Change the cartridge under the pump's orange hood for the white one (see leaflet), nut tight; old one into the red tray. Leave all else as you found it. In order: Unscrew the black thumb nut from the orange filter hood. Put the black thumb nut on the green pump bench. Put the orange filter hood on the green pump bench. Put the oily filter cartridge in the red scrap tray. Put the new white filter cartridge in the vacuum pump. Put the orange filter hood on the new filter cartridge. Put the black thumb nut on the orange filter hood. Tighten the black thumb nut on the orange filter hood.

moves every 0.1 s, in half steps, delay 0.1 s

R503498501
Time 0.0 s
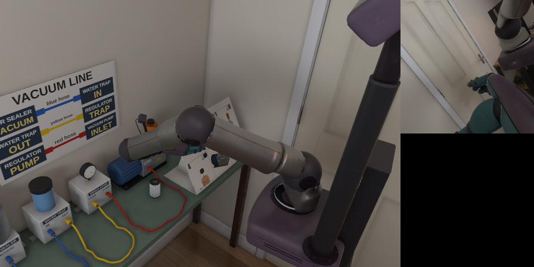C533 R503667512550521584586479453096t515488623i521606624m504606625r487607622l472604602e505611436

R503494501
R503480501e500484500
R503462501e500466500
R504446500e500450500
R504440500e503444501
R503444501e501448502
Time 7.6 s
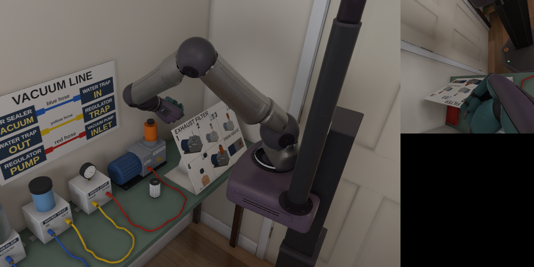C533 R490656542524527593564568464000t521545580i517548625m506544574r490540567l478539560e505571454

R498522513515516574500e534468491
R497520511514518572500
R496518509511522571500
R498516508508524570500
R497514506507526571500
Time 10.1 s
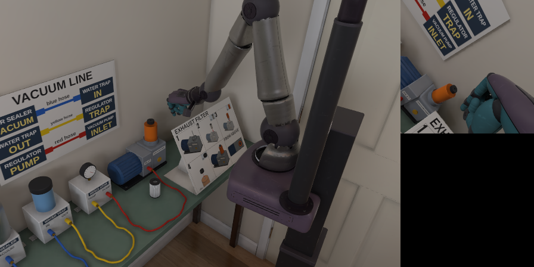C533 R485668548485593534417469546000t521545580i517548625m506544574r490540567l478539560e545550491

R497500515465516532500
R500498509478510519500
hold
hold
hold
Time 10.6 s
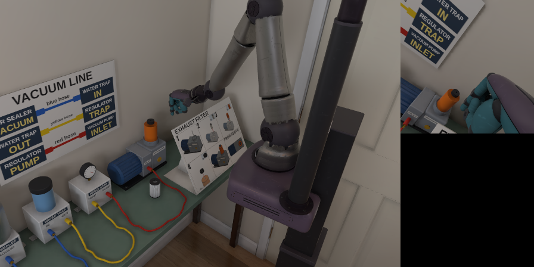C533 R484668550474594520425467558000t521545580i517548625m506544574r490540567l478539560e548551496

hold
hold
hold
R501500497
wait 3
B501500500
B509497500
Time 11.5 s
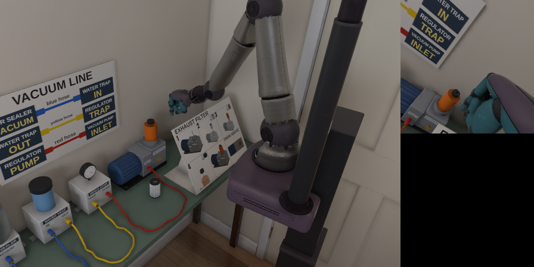C533 R483668550474594521425467558000t521545580i517548625m506544574r490540567l478539560e548551496

B524493499
B538489499
B545488498
B543488498
B534491499
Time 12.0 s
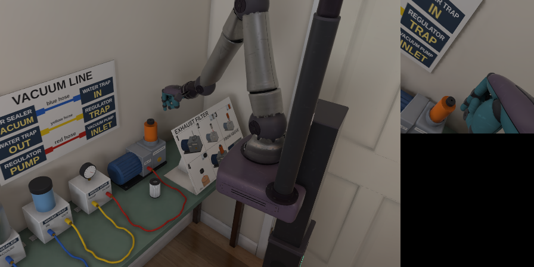C533 R471668563474594521426467558000t521545580i517548625m506544574r490540567l478539560e535551511

R506496494501500502500 B518495500
hold
hold
hold
hold
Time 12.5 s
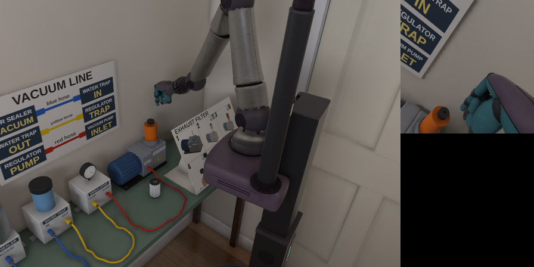C533 R468667567473594521426466558000t521545580i517548625m506544574r490540567l478539560e532551514

hold
hold
hold
R503500501
R497510511
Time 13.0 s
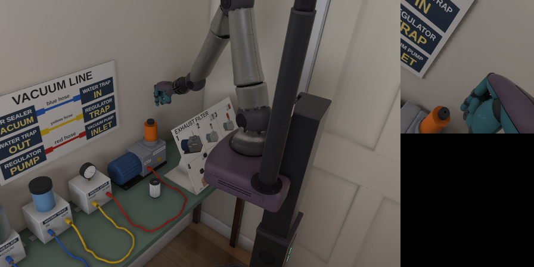C533 R467668568473594521426466558000t521545580i517548625m506544574r490540567l478539560e531551514

R490524524
R485540540
R481550549
R480556547501498502500
R482556537
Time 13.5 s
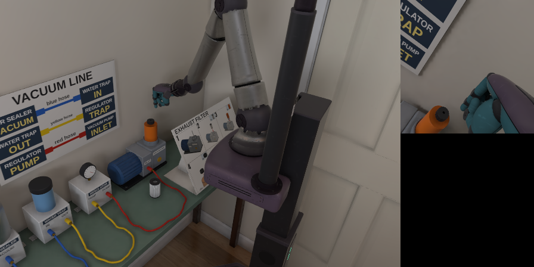C533 R463676575473594521426466558000t521545580i517548625m506544574r490540567l478539560e525558526

R487548523
R492536514
R496520505
hold
hold
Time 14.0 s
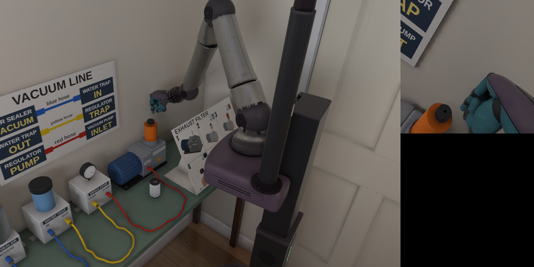C533 R461685580473594521426466557000t521545580i517548625m506544574r490540567l478539560e520564532

hold
R502516499
R501532497
R500540496
R496534493
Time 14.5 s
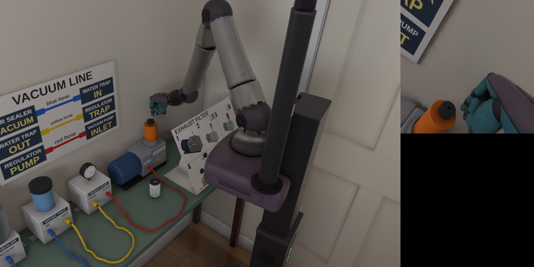C533 R460689580473594521425466557000t521545580i517548625m506544574r490540567l478539560e517568535

R484520491
R470508487
R467500477i500499500
R472500465
R488500457
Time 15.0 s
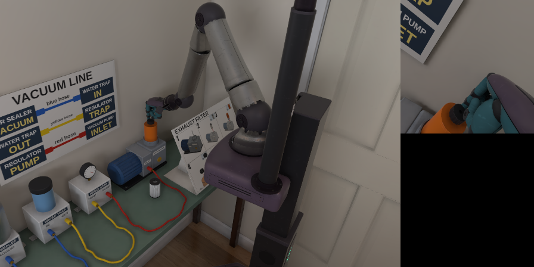C533 R455692576472594521426465557000t521545580i517551625m506544574r490540567l478539560e512570534

R506500453
R528500455i501496499
R543498465i501495498
R548498492i501494498
R543498520
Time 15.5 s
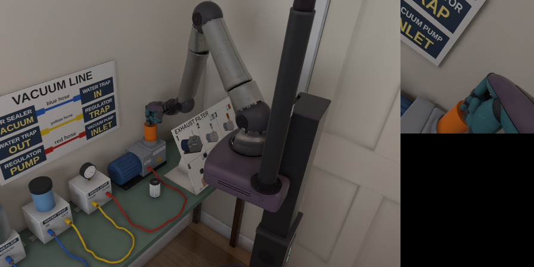C533 R459692568473594521426465557000t521545580i518546624m506544574r490540567l478539560e512568532

R529500537i500499500
R511500542
R493500538i499503501
R478498535i499505502
R463498520500500500500i499506502
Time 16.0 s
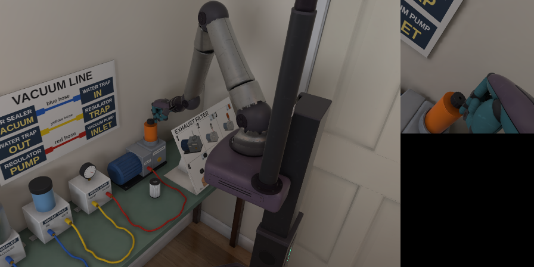C533 R462692577473594521426466557000t521544580i518542622m506544574r490540567l478539560e516569535

R455498504i499506502
R455498481i499508503
R466498464i499504501
R487498455i499503501
R506498453i499502501
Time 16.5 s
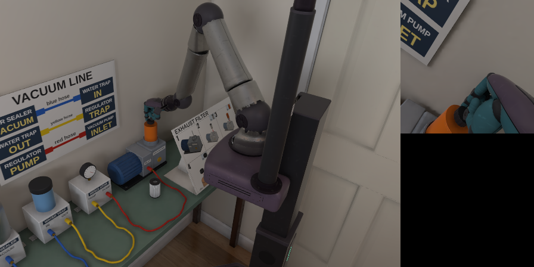C533 R454692574473594521425466557000t521544580i516552626m506544574r490540567l478539560e511569533

R527498458i500499500
R539498467i501495499
R546498493i501494498
R546500521i501493498
R532500542i500495498
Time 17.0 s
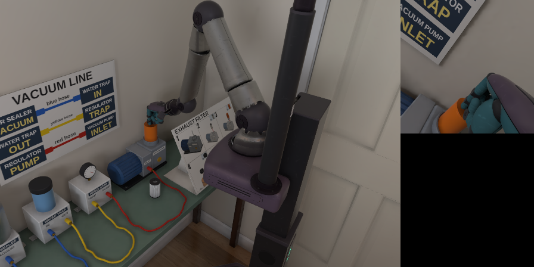C533 R461692569473594521425466557000t521544580i518547624m506544574r490540567l478539560e513568532

R515500549i500499500
R492498543i500499500
R476498536i499503501
R463498520
R455498504i499506502
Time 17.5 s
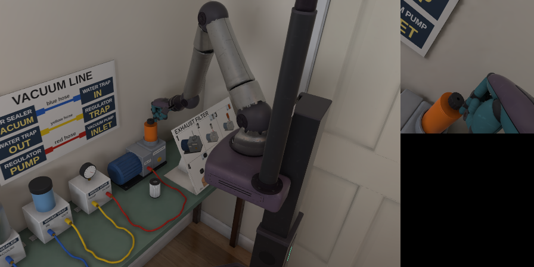C533 R461692578473594521426466558000t520544580i518543623m506544574r490540567l478539560e515569535

R456498483i499505501
R464498463i499505501
R484498450i499505501
R505498447i499504501
R529500452
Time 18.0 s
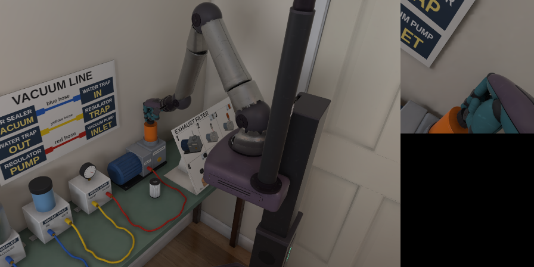C533 R454692572473594521425466557000t521544580i517552626m506544574r490540567l478539560e510569531

R543500465i499500500
R546500493i500498499
R543500520i500497499
R531500540i500498499
R514500547
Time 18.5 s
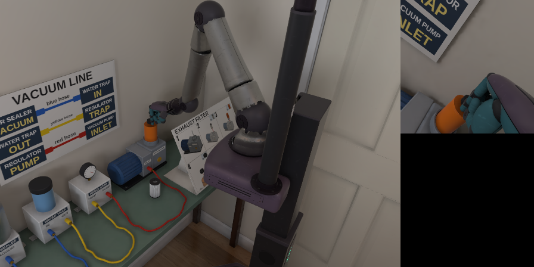C533 R462692571473594521425466557000t521544580i518545624m506544574r490540567l478539560e514568533

R494498542i499502501
R476498536i499506502
R461498521i498508503
R455500504i499507503
R455498484i498507503
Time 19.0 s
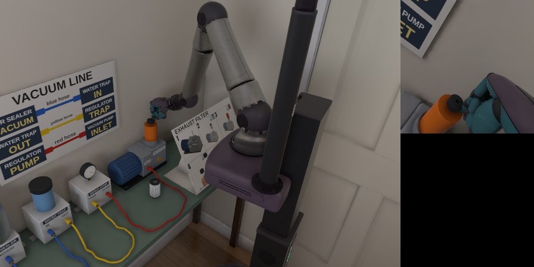C533 R459692579473594521426466557000t521544580i517548625m506544574r490540567l478539560e514570535

R467500465i499504501
R487498455
R507498451
R528500455i500499500
R541500466
